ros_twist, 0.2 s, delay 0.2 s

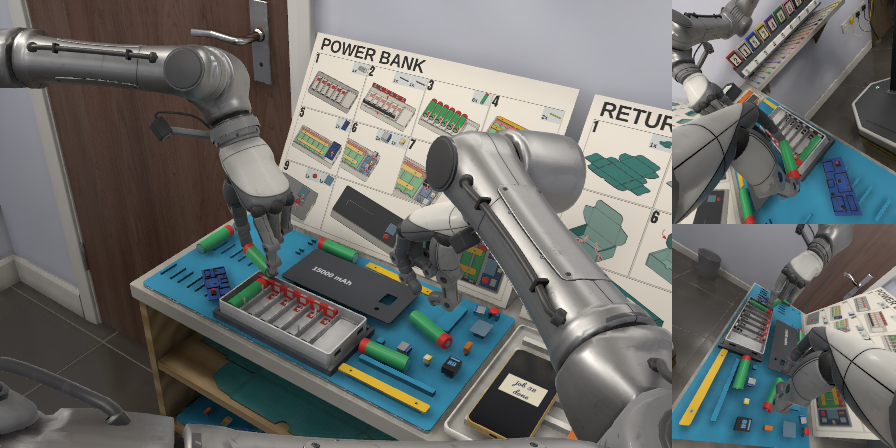R 651 -154 83, 0 0 -100, 21 98 0, 5, tips 17 36 122, 19 66 124, 7 47 80, -11 44 72. L 603 77 72, 0 -1 -100, 27 96 -1, 40, tips 12 -12 134, 17 -88 135, 7 -48 68, -11 -47 60. Base. Camera 65 -489 604, 66 53 -53, 63 -78 0

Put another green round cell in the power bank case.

right_twist: {linear: {x: 0.000, y: 0.000, z: 0.000}, angular: {x: 0.00, y: 0.00, z: 0.00}}
right_gripper: {position: 0.004}
right_thumb: {thumb_x: 0.000, thumb_y: 0.000, thumb_z: 0.000}
right_index: {index_x: 0.000, index_y: 0.000, index_z: 0.000}
right_middle: {middle_x: 0.000, middle_y: 0.000, middle_z: 0.000}
right_ring: {ring_x: 0.000, ring_y: 0.000, ring_z: 0.000}
left_twist: {linear: {x: -0.030, y: -0.027, z: -0.004}, angular: {x: 0.00, y: 0.00, z: -1.27}}
left_gripper: {position: 0.025}
left_thumb: {thumb_x: 0.000, thumb_y: 0.000, thumb_z: 0.000}
left_index: {index_x: 0.000, index_y: 0.000, index_z: 0.000}
left_middle: {middle_x: 0.000, middle_y: 0.000, middle_z: 0.000}
left_ring: {ring_x: 0.000, ring_y: 0.000, ring_z: 0.000}
cmd_vel: {linear: {x: 0.000, y: 0.000}, angular: {z: 0.00}}
